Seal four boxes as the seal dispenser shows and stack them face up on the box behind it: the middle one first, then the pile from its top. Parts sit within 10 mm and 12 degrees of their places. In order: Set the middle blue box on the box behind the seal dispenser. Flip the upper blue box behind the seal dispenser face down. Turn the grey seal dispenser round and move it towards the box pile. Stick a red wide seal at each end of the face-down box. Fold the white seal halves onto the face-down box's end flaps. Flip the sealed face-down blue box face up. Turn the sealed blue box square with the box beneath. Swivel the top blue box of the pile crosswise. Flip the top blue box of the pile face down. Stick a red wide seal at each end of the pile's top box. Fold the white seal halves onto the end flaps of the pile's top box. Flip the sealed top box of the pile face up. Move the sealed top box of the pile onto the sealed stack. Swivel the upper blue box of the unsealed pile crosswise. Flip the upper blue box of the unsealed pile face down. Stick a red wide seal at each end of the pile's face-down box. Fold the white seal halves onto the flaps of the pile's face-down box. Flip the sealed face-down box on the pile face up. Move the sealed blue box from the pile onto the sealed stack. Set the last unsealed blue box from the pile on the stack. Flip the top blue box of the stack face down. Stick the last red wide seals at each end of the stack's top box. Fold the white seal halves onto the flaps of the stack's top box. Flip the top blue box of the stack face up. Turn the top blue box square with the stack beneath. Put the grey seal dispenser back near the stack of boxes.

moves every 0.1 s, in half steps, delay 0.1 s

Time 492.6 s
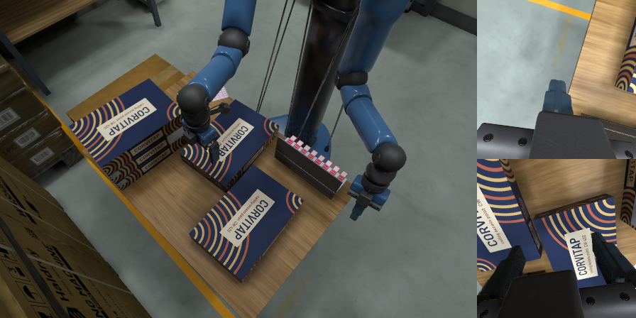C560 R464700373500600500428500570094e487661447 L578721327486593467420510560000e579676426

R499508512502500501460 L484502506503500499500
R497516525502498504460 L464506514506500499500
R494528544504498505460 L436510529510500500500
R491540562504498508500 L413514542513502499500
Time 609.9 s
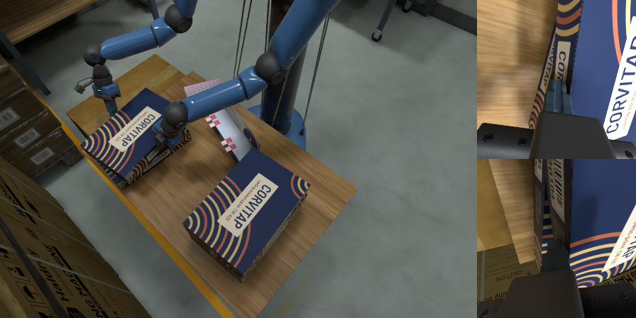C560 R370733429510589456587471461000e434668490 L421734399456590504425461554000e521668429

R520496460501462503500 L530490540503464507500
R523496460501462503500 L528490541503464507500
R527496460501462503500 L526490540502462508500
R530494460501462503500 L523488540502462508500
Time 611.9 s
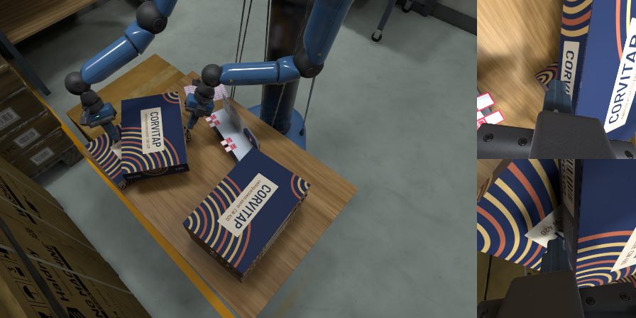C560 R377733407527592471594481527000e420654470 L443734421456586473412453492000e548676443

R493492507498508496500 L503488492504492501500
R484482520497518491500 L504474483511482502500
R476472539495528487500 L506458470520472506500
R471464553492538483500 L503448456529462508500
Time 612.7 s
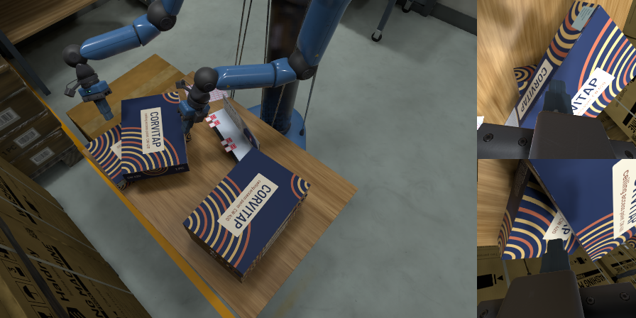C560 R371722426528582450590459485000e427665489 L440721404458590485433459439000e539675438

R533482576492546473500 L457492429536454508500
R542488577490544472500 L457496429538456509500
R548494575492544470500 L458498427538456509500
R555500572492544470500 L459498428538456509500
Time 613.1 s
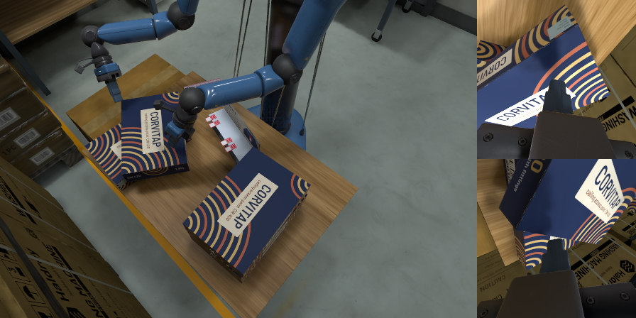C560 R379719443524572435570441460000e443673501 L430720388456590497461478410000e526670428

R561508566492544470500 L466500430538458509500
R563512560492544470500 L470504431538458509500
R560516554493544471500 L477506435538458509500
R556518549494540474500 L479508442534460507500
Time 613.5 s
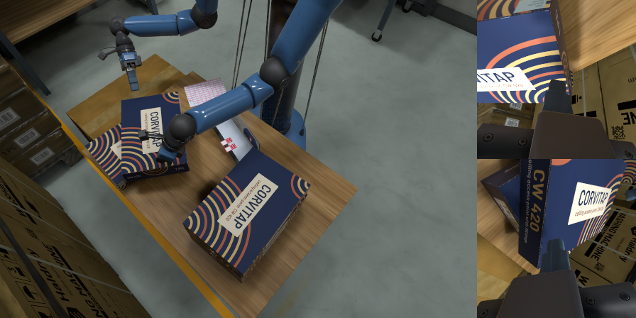C560 R393721457515564424538426445000e463676507 L423721373449586508493505400000e517663415

R544514535495528479500 L486508457525470505500
R527510521496518488500 L492504473514482505500
R512506511497508493500 L496504488506492502500
R504502505499502497500
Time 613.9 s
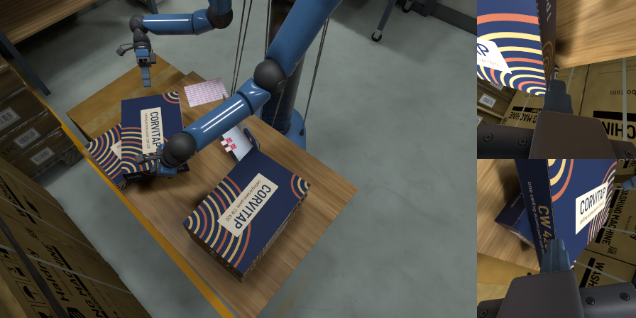C560 R399724462510559420520420443000e473676507 L421722366445583511509519402000e513658409

hold
hold
R501512496 L498512506
R501526491502498501500 L498526511
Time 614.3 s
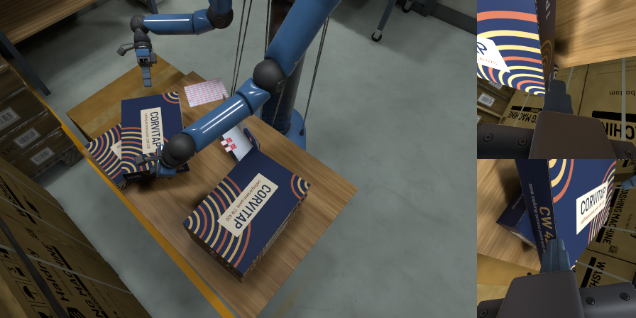C560 R399725462510560420520420443000e472676507 L420724366445583511509519402000e513658409

R503542485 L496542512
R502552482 L496550512
R503544478 L496542517
R504528476 L496528519
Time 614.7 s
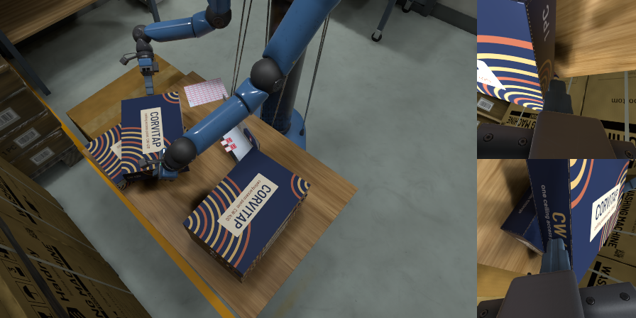C560 R400734458510560421521421443000e471676507 L420733369445583511509519402000e511657409

R505512482 L498514520
R505500486 L499500516
R504492488 L498492513
R502482489 L498482513
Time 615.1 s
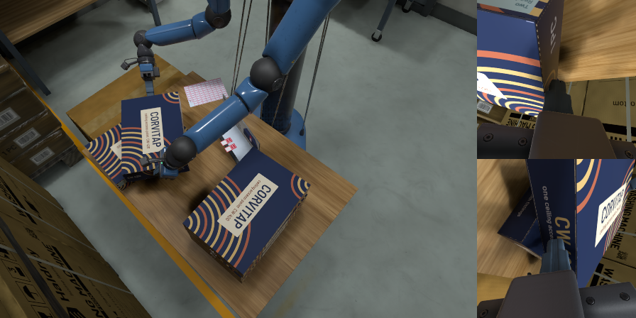C560 R400735456510561421521422442000e471676507 L419734371446583509510517402000e511658411

R504476491 L498478513
R506478492 L499480516
R506484492 L499486516
hold
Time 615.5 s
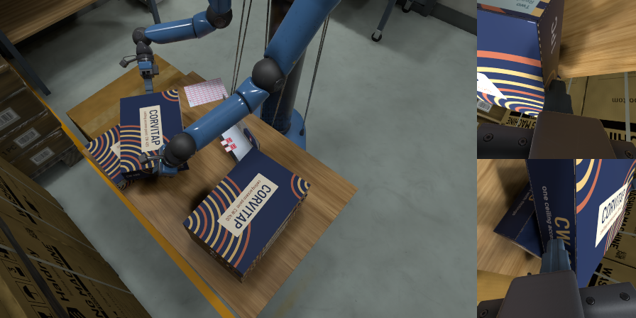C560 R400732456510561422521422441000e472676507 L419731371446583509510517402000e513659412

hold
hold
R501490488491498506500 L499490512506504509500
R499480484486496513500 L503480509510506517500
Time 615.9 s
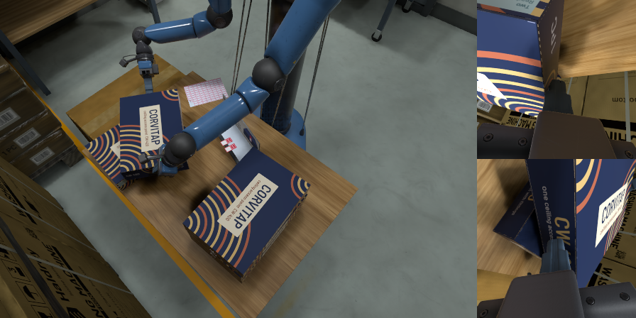C560 R400731455508560420524421444000e472676507 L420730371442581510508518402000e514660412

R498472482482492519500 L507470507513508526500
R498464482476488525500 L510464507513512533500
R498462482475488526500 L512460508512514535500
R498460479476488527500 L514458507511514537500
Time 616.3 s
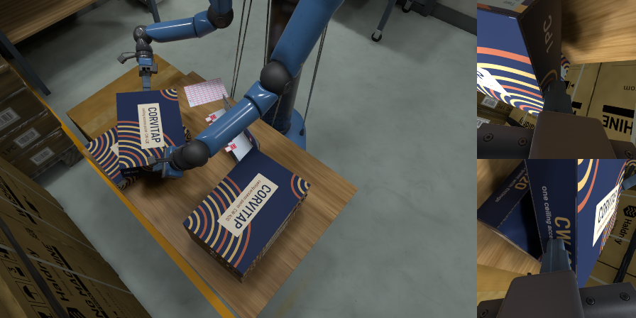C560 R399725453505550413540419456000e473676507 L422723370428567519498525403000e520663411

R498458479475486529500 L516458509510514538500
R499458480475484529500 L519456511508516537500
R501460481478484529500 L521454512507518536500
R501462481478484529500 L523456513504518537500
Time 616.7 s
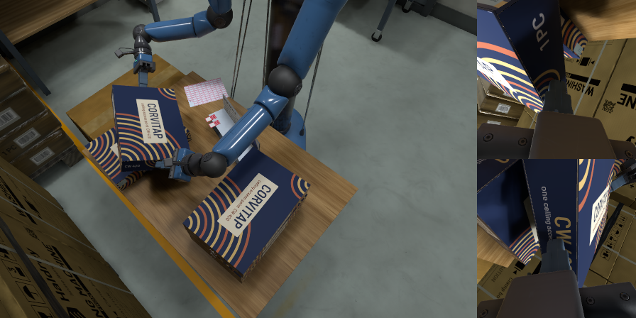C560 R397717450505537407560425474000e472676507 L426714369415545529482527405000e526665410

R499462480478482529500 L524458514499520536500
R499462480478482529500 L527458514498520535500
R500464478478482529500 L529456515496522534500
R500466478478482529500 L530458516492522533500
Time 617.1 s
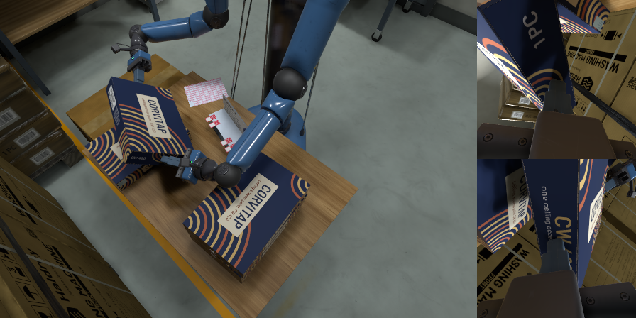C560 R396709447512523403579439495000e468676507 L434705370411521541462515409000e529664407

R500468476477482530500 L531462519490522532500
R500472476480482530500 L532464520488522531500
R500472476480484530500 L532468520485524529500
R501474474478484529500 L532472520482524529500
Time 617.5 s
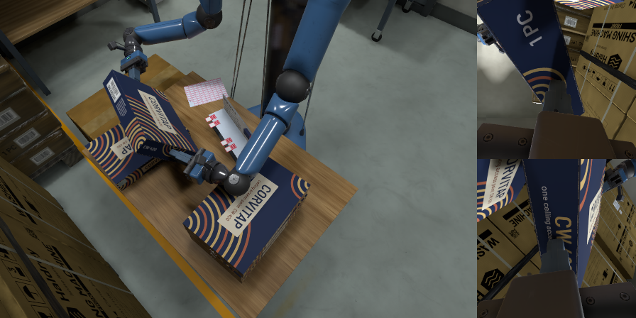C560 R395705443519513403589456511000e461676507 L441699371415508551448499414000e530663404

R504478473478484529500 L532476520481524528500
R504480473478484529500 L531482519479522524500
R505480472478484529500 L529486518477522523500
R507482473478484529500 L528490519475522522500
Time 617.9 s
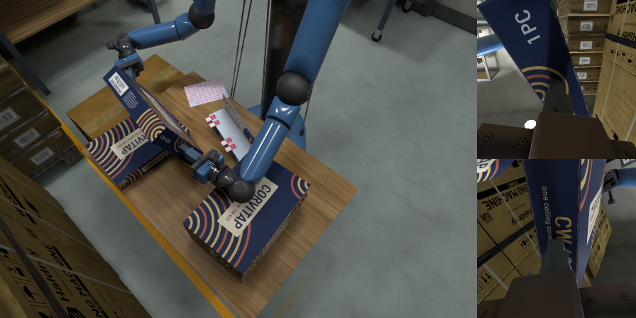C560 R394701438529502404594482528000e454675505 L449696374424503565437472427000e530661400

R509484472478484529500 L525492517474520521500
R509486472478486529500 L521494515472520520500
R511486474476486527500 L521498512469520517500
R513488477476486527500 L519502508470518516500
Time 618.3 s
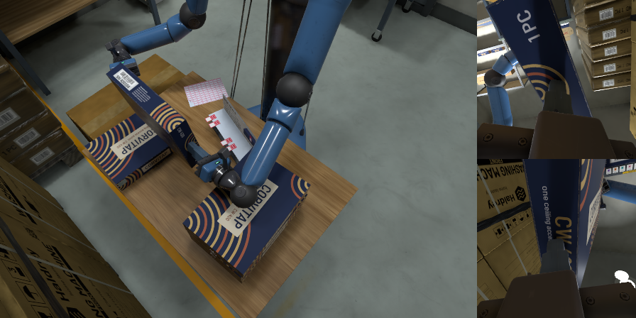C560 R394699434538495408593504537000e446674503 L455695375432507573434452443000e530659397

R513490477479486527500 L515504506470518516500
R514494480479486527500 L512506504468518514500
R515496481478486529500 L510506500467518513500
R515498481478486529500 L507508497467518513500
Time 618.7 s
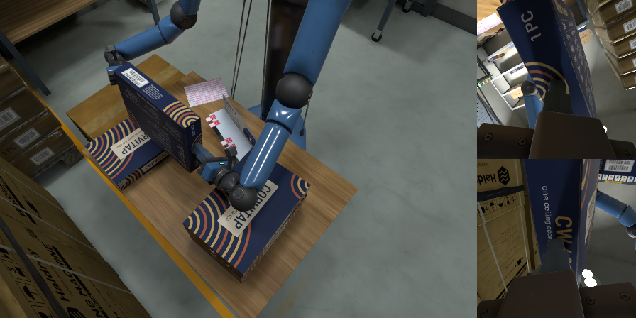C560 R396698431548490413585529543000e438671500 L459697374440519578434434464000e529657394

R515500481481486528500 L503510495467516513500
R516502484482486529500 L500510493467516513500
R516504487484486530500 L496512492467516513500
R514506487484488530500 L491514492467516513500
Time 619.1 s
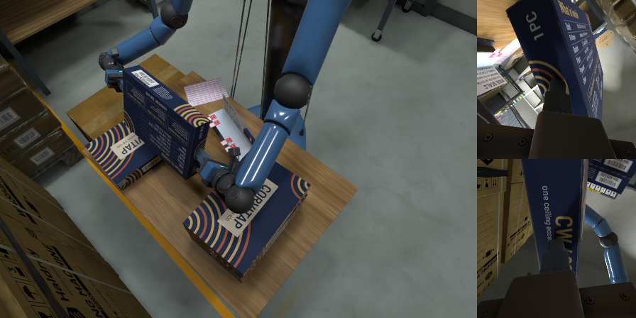C560 R397699428559490420572552546000e431668496 L460700370446533578438422490000e527654391

R512512489485488533500 L487516494467516513500
R511516491486488534500 L483518493465514515500
R507518493489488534500 L479520495467512516500
R505520496492488536500 L474520499468512514500
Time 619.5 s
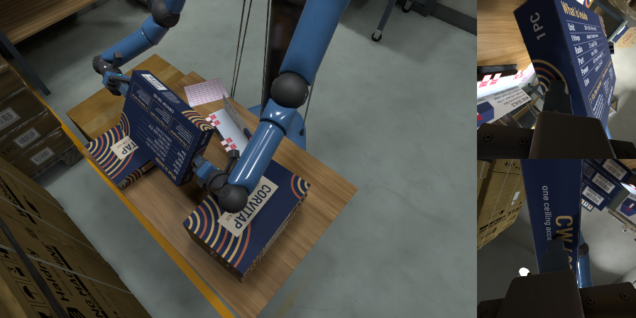C560 R398703428567498426552573545000e425664493 L457705367450547573446417516000e525653391

R502524501494488537500 L471520504468512514500
R497526505495488535500 L468520507470510516500
R493528510497490537500 L468522512473508515500
R488530514498490538500 L466524518474506516500
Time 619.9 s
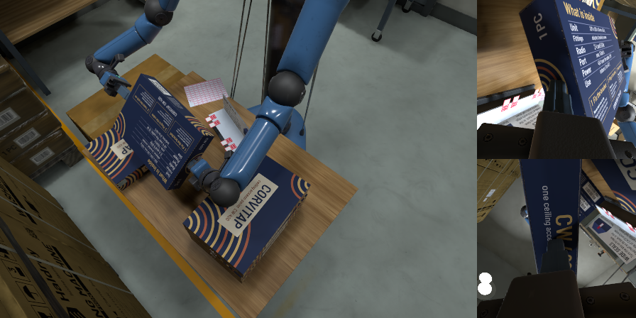C560 R395710431571517432523586545000e421662492 L451711366450560562457420542000e523654394

R486532517501490537500 L465526522474504516500
R482530519501490537500 L466528525476504517500
R481532521501492537500 L466530528476502517500
R479534520503492538500 L466532532476500517500
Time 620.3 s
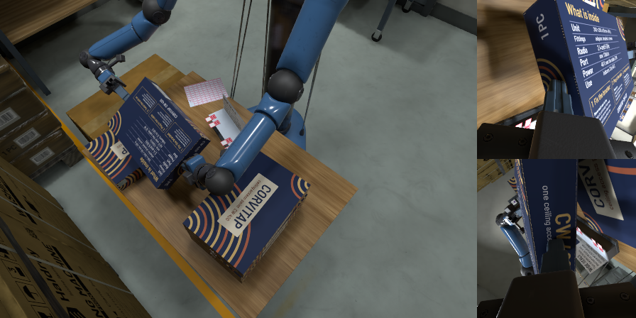C560 R390717435568536436498588547000e419661493 L446717370444564553465425556000e524660402

R478534521503492538500 L466532535478500519500
R478534521501492537500 L465532537478498519500
R478534521501494537500 L464532538479498517500
R476534520504496537500 L466532539479498517500
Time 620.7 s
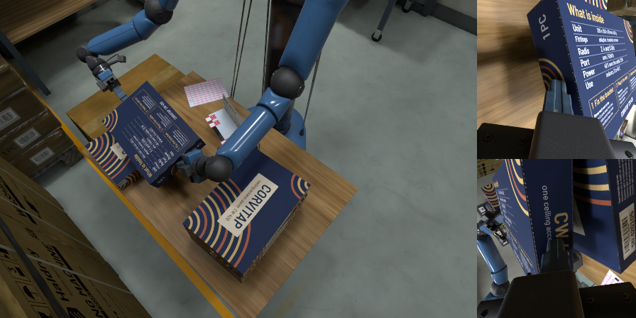C560 R383724441558556441471582549000e422663495 L439725375436566539472433568000e527665411

R476534517503494538500 L466530542480496518500
R479534517502494536500 L469530542480496518500
R484532513500496529500 L474528538484496516500
R490532508498498520500 L480526530489498512500
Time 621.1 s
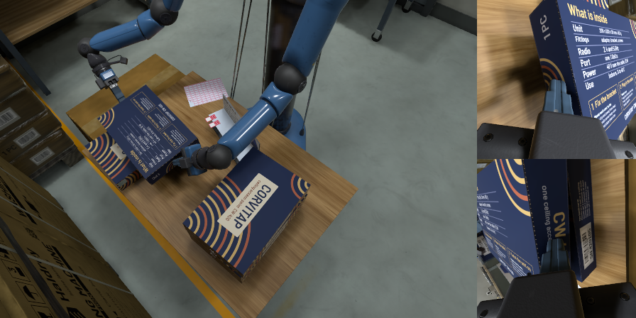C560 R376732446543571444449570550000e425665497 L434733382428564526476441577000e531670420

R500524500499498509500 L485520521
R505514496 L491512513
R504508501498500499500 L497504505502502504500
R499502504 L502498497
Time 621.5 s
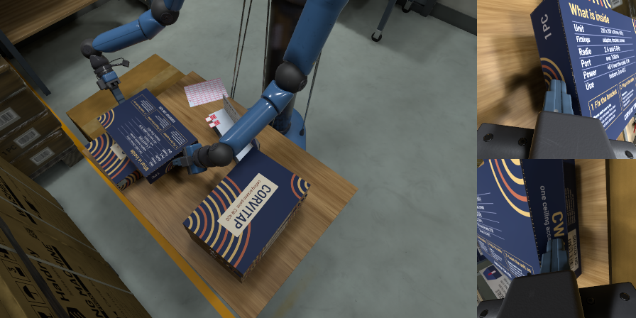C560 R375736447539573444445567550000e425665497 L434736383426563524477443579000e531670420

R494488508 L506482492
R490472515 L511470488
R491466513 L511468491
R495468507 L506468495
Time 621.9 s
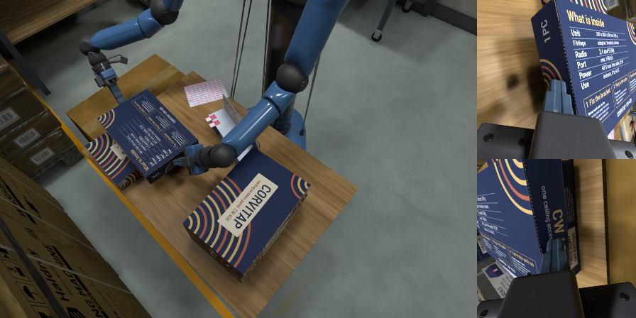C560 R373731450540573444446568550000e425665498 L436732381426562525478442579000e532670421

R499480502 L502480497
hold
hold
hold
